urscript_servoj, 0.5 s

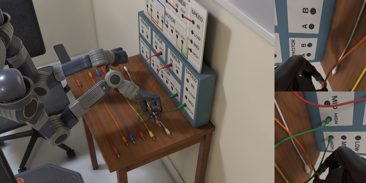R joints -41 29 29 88 -55 -74 -11, 561 -209 66, 3 -69 -72, 100 4 0, 0, tips 15 37 125, 15 59 126, 6 44 65, -10 42 58, -22 41 52. L joints -17 25 -6 89 -44 -83 -3, 554 195 67, 5 69 -72, -100 7 -1, 2, tips 15 -35 125, 16 -57 126, 7 -45 65, -10 -42 57, -22 -41 53. Torso joints 527. Base. Camera 137 -1064 1120, 27 67 -69, 91 -41 -3
servoj([-0.7138, 0.5001, 0.5127, 1.5281, -0.9565, -1.2883, -0.1857]) # right
rq_move(255) # right
set_thumb([0.015, 0.037, 0.125]) # right
set_index([0.015, 0.059, 0.126]) # right
set_middle([0.006, 0.044, 0.065]) # right
set_ring([-0.010, 0.042, 0.058]) # right
set_little([-0.022, 0.041, 0.052]) # right
servoj([-0.3048, 0.4364, -0.1024, 1.5558, -0.7748, -1.4525, -0.0457]) # left
rq_move(251) # left
set_thumb([0.015, -0.035, 0.125]) # left
set_index([0.016, -0.057, 0.126]) # left
set_middle([0.007, -0.045, 0.065]) # left
set_ring([-0.010, -0.042, 0.057]) # left
set_little([-0.022, -0.041, 0.053]) # left
set_torso([0.527])
set_base([0.000, 0.000, 0.0000])

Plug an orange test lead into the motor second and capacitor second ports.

servoj([-0.7964, 0.1771, 0.4906, 1.9112, -0.6240, -1.2067, -0.3830]) # right
set_thumb([0.016, 0.053, 0.120]) # right
set_index([0.018, 0.043, 0.121]) # right
set_middle([0.006, 0.045, 0.063]) # right
set_ring([-0.010, 0.043, 0.056]) # right
set_little([-0.021, 0.041, 0.052]) # right
servoj([-0.2748, 0.1598, -0.1315, 1.9096, -0.6000, -1.2741, -0.2773]) # left
rq_move(255) # left
set_thumb([0.017, -0.045, 0.121]) # left
set_index([0.018, -0.048, 0.123]) # left
set_middle([0.007, -0.045, 0.062]) # left
set_ring([-0.010, -0.043, 0.056]) # left
set_little([-0.022, -0.041, 0.052]) # left
